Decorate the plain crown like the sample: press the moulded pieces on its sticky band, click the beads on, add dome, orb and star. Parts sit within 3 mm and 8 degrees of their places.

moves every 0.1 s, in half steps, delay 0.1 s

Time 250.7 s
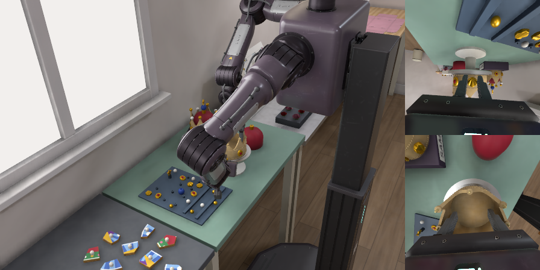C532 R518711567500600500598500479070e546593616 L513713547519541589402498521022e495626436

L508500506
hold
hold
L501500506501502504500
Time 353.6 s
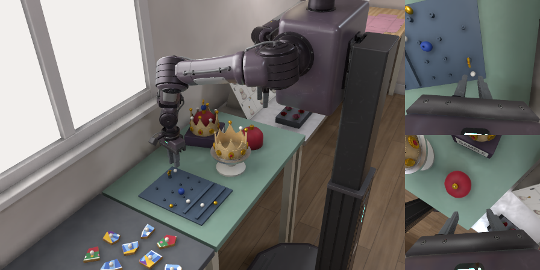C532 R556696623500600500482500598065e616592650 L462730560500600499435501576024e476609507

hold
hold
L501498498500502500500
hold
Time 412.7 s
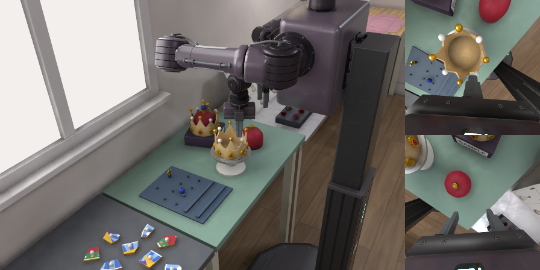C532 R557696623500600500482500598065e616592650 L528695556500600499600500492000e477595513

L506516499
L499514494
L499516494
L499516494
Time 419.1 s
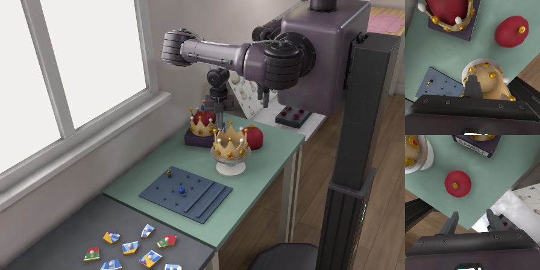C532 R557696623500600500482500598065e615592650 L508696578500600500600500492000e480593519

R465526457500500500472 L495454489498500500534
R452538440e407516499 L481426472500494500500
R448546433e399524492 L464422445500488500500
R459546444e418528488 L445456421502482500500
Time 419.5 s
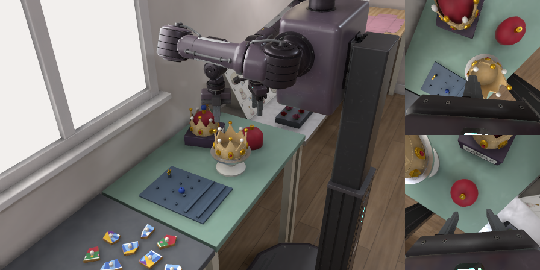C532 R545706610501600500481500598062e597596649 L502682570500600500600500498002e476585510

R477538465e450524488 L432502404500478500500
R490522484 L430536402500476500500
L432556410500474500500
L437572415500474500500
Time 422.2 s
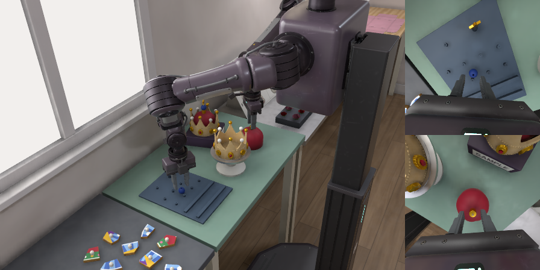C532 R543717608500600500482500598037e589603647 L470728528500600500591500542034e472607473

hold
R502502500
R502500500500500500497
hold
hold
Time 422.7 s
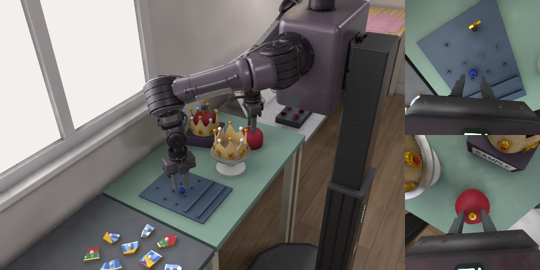C532 R543718608500600500482500598034e589604647 L470728528500600500591500542034e472607473

R501498498500500500497
hold
R502498500500500500497
hold
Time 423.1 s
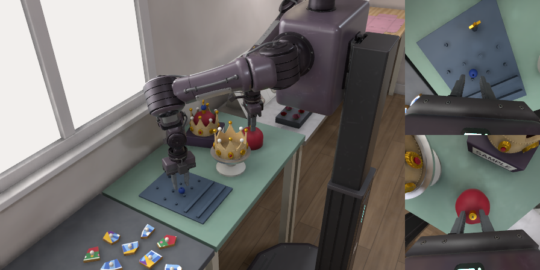C532 R543717607500600500482500598028e589604647 L470728528500600500591500542034e472607473

R502500500500500500497
hold
R502498500500500500497
R502498500
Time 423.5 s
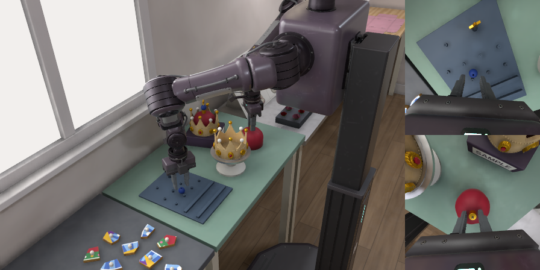C532 R543718607500600500482500598022e589604647 L470728528500600500591500542034e472607473

R502498500500500502497
hold
R502500500500500500497
hold
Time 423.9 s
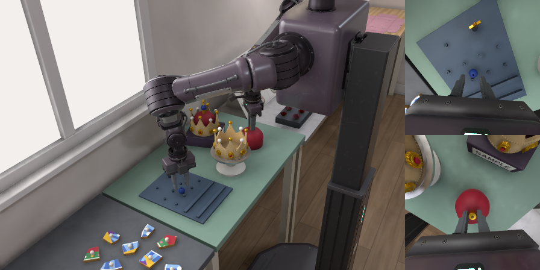C532 R543717608499600500482500598017e589604647 L470728528500600500591500542034e472607473

R501500498500500500497
hold
hold
R502500500500500500497
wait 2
R501472498500500500497
R499442494500498500500
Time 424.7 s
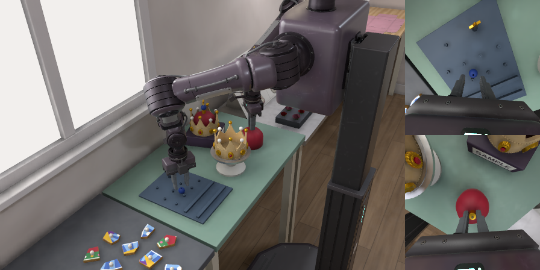C532 R543717607500600500482500598017e589603647 L470728528500600500591500542034e472607473

R490416484500496500500e499458504
R487398472500494500500e490448502
R481388466500490500500e483444496 Le500502506
R478388462500488500500e475444490
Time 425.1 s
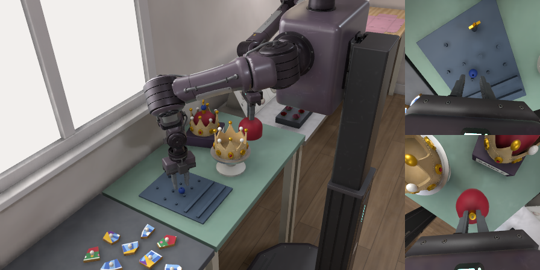C532 R541697603499600500478500598016e589592647 L470728528500600500591500542034e472607473

R475388459500488500500e469436485
R472390455500488500500e463420476
R470394448500488500500e458404463
R466404440500488500500e455402452
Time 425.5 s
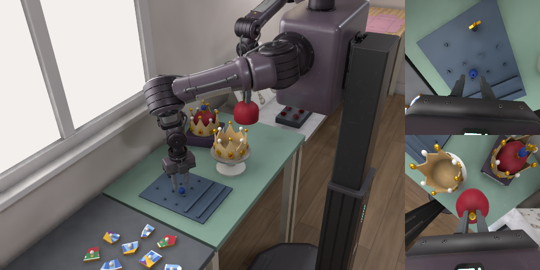C532 R535673594499600500469500595016e581574642 L470728528500600500591500542034e472607473

R457426426500488500500e440424441
R450454416500488500500e425458439
R450496416500490500500e415496439
R454530423500492500500e417518442
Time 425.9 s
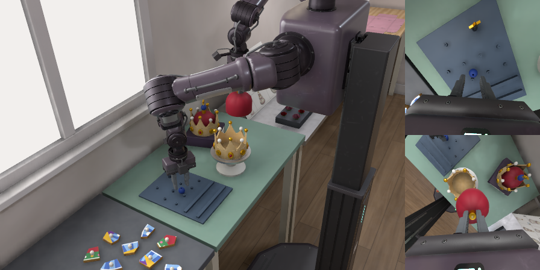C532 R525660577500600500460500592016e566564629 L470728528500600500591500542034e472607473

R467542444498494500500e437524456
R482536468 L502498501500498500500
R495520487500498502500
L504498501500500500500
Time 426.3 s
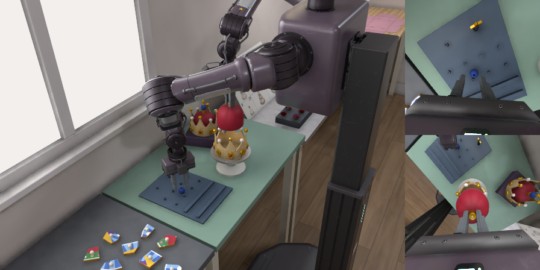C532 R518668567500600500457500590016e556568622 L469728528500600500591500542034e472607473

hold
hold
R504502499498500500500 L502498500
R504508501
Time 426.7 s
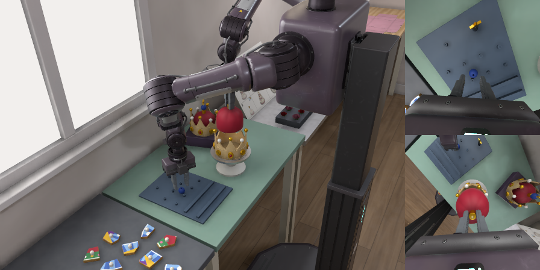C532 R518668566500600500457500590016e556568622 L470728528500600500591500542034e472607473

R506514500
R504518501
R504524501
R504530501
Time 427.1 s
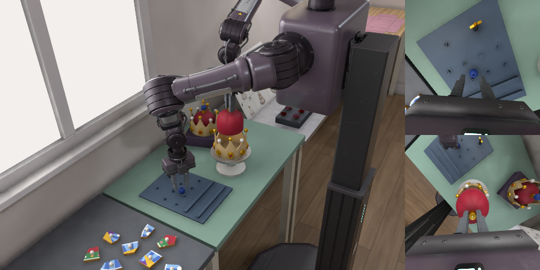C532 R518673567500600500457500590016e555571622 L470728528500600500591500542034e472607473

R502538500
R502542500
R502546501
R504548501
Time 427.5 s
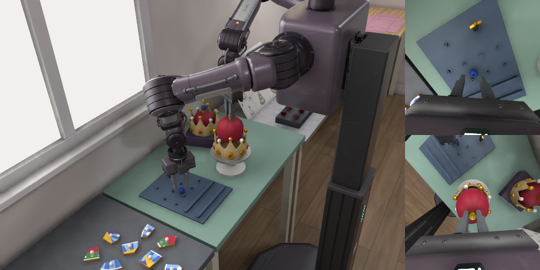C532 R518681567500600500457500590016e552577621 L470728528500600500591500542034e472607473

R504544501
R504538499
R502532500
R502524501
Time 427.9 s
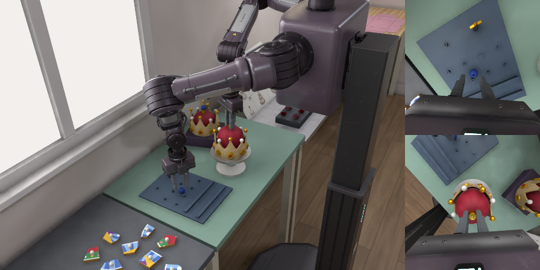C532 R518691566500600500457500590016e550583620 L470728528500600500591500542034e472607473

R502518501
R502512500
hold
R504500501
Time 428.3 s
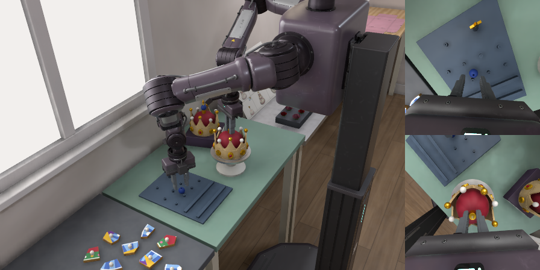C532 R518695566500600500457500590017e549585620 L470728528500600500591500542034e472607473

hold
hold
R504500501500500500512
hold
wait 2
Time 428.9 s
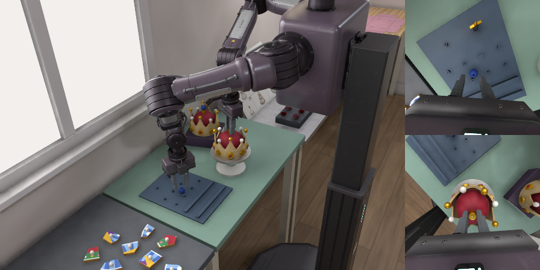C532 R518695567500600500457500590028e549585620 L470728528500600500591500542034e472607473

hold
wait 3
R505470503500502500507 L503502505
R512442514500506500500 L502510508
R531446542500522500500e543462539 L503520505
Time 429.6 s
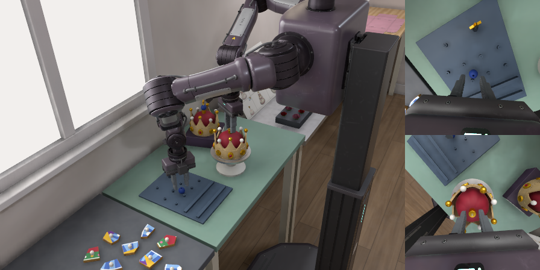C532 R519689568500600500459500591034e552581622 L470729529500600500591500542034e472608474

R551464572500542500500 L503530503
R564484589500556500500 L502528501
R568502596500564500500 L502520501500500500497
R567512594500570500500 L502510500
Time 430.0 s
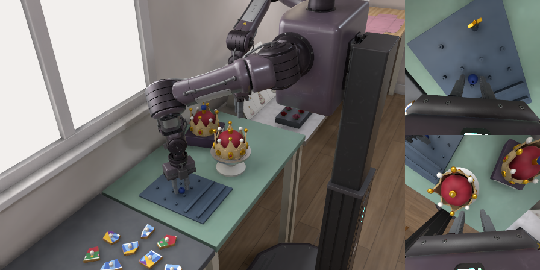C532 R531685586499600500497500600035e570578637 L470735529500600500591500542034e473612477

R566516591500570500500e600514551
R566520589500570498500e606524545
R564524589500570498500e615542539
R564528589502564500500e614550527 L502498500500500500497
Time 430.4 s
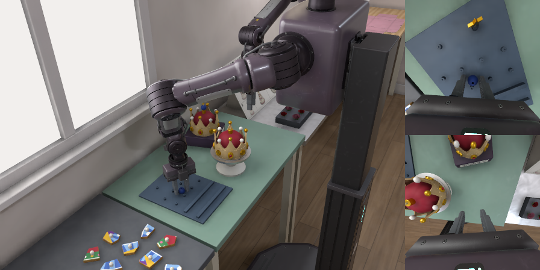C532 R545690606500600499550501587035e595584648 L469735529500600500591500542031e473612477

R560530584502556500500e607542514
R548526568500540500500e581528504 L502500500500500500497
R535520547502526500500
R516510523502512500500 L501500498500500502497
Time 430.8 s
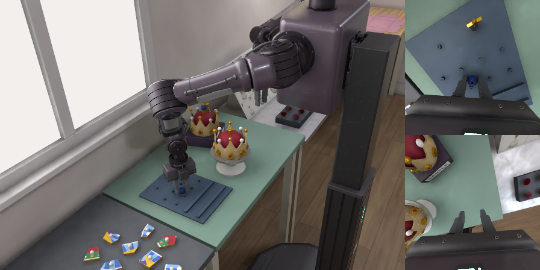C532 R556696622500600500576500565035e614591650 L470735529500600500591500542024e473612477

R503502505
L500500498500500500497
hold
L501500498500500500497
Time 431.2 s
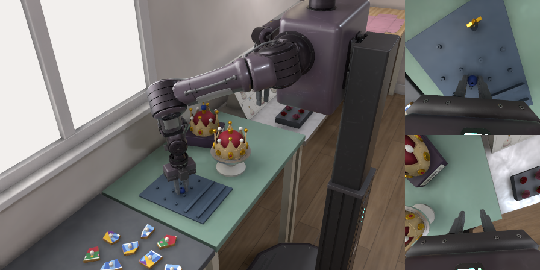C532 R556696623500600500576500565035e615591650 L470735529500600500591500542023e473612477

hold
L501500498500500500497
R501498496
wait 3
L507474502500502500500
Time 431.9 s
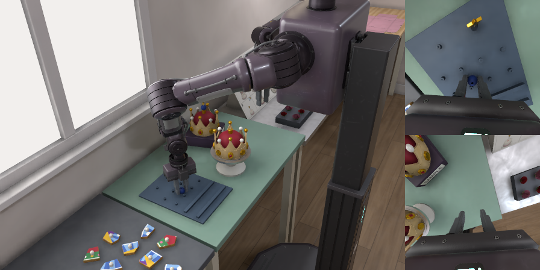C532 R556696622500600500576500565035e615591650 L470735529500600500591500542023e473612477

L514448507500504500500
L526426520500510500500
L543414532500514500500
L553408540500518500500
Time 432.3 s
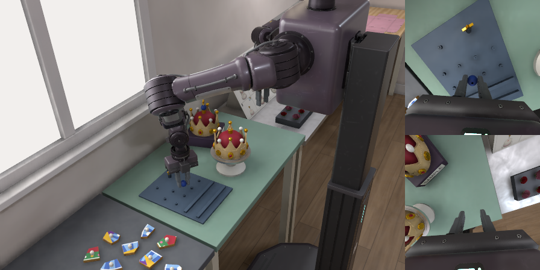C532 R556696622500600500576500565035e615591650 L474723532500600500593500537023e471605475

L556410544500522500500
L561412546500524500500
L564416548500524500500
Re496500499 L568420549498524500500e499462560
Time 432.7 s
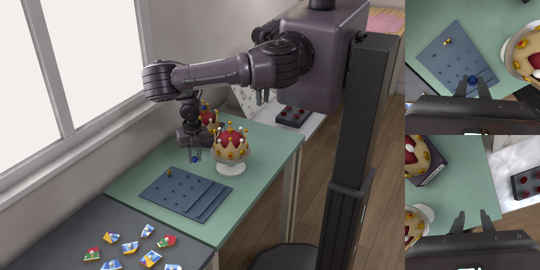C532 R556696622500600500576500565035e615591650 L487703543500600500598500521023e470597481

L573426552498524499500e504464571
L578434557500524498500e509470576
L579444560500522500500e515472585
L581458558500518500500e523462591
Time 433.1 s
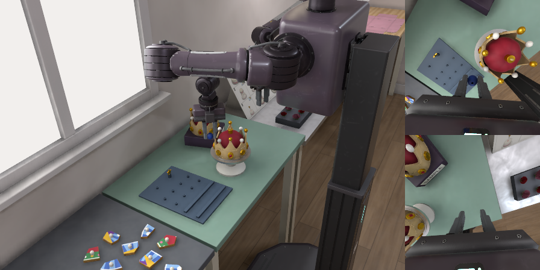C532 R556696622500600500576500565035e615591650 L503688555500600500600500503023e472589498

L575470553500516500500e528468586
Re502506500 L556486542500510500500e525490566
L535502526500506498500e517504541
L517506508
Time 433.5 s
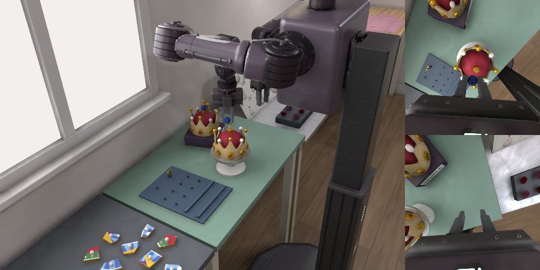C532 R557696623500600500576500565035e615592650 L518683567500600499600500492023e478585513

L504502499
L501500496502500500500
hold
L501500498
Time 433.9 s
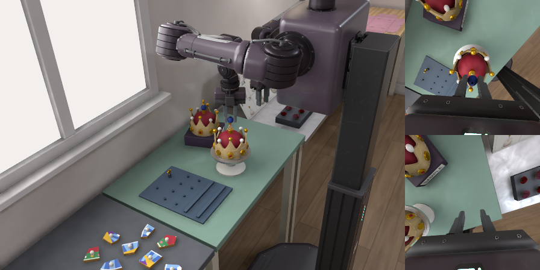C532 R556696622500600500576500565035e615592650 L518684567500600500600500492023e478586513

L500510498
L499520496
R500498498 L499524496
L500522498502500501500
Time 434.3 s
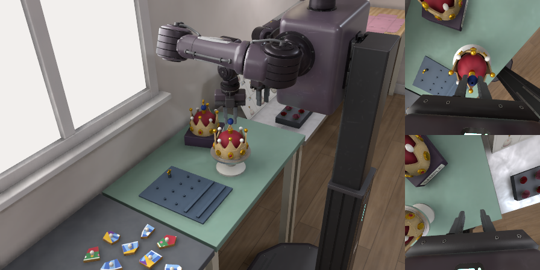C532 R556696622500600500576500565035e615592650 L518687567500600500600500492023e478588514

L501516498
L501510496
L501506498
hold
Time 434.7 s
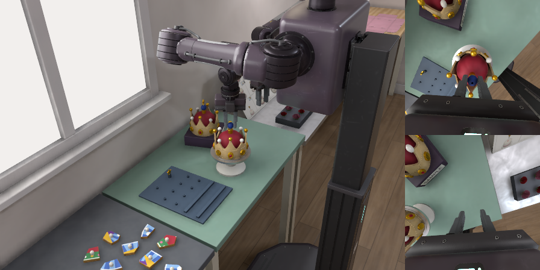C532 R556696622500600500576500565035e615592650 L518690567500600500600501492023e478590514

L500498498
hold
hold
hold
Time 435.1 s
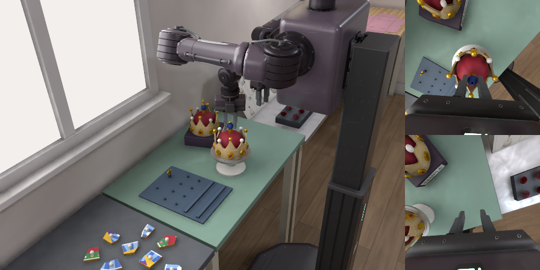C532 R556696622500600500576500565035e615592650 L518690567500600500600500492023e478590514

L501498496
hold
L501500496
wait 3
L499504496
L499508496
hold
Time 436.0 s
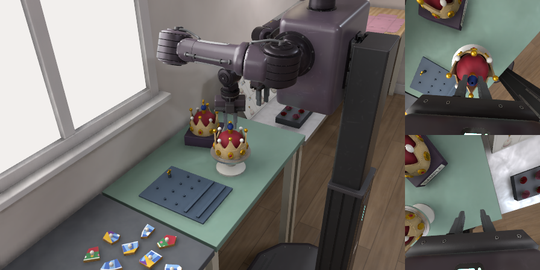C532 R556696622500600500576500565035e615592650 L518691567500600500600500492023e478590514

hold
L501502496500500500508
hold
hold
hold
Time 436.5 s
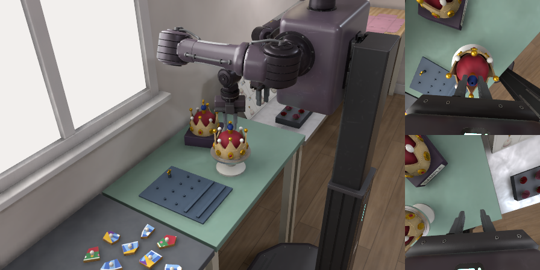C532 R556696622500600500576500565035e615592650 L518692566500600500600500492031e478590514

hold
L501498498
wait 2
L499470496
L490444494500500500494
L458440488500506500500
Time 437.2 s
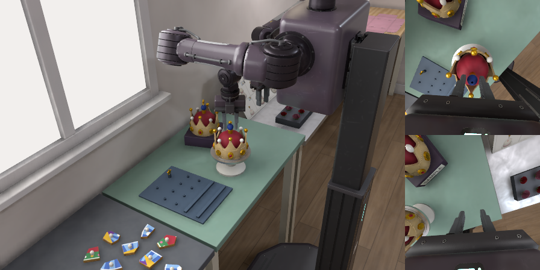C532 R556696623500600500576500565035e615591650 L518687566500600500600500492031e477587512

L423452480500514500500
L399482474500520500500
L387514471500522500500
L388540473500524500500
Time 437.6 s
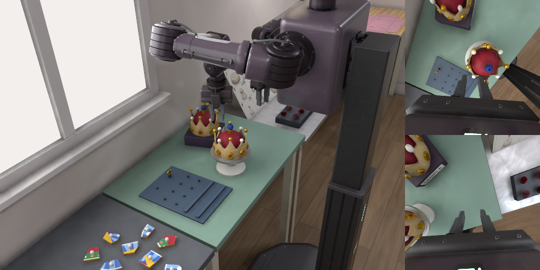C532 R556696622500600500576500565035e615592650 L500681562500600500598500481025e473582498

L395556475500526500500
L403568475500526500500e494522485
L409574475500526502500e498526499
L416582478500524502500e498534507
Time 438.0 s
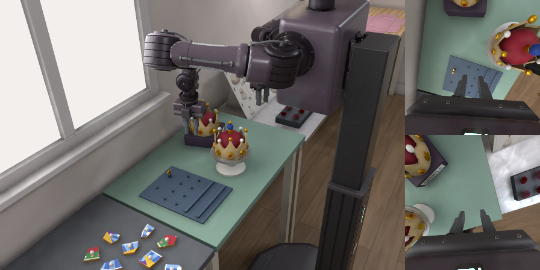C532 R556696622500600500576500565035e615591650 L474696556500600500592500460025e471587493

L423588480500522500500
L432590482500520502500e502560518
L445590485500518502500e506572515
L469574491e509556518
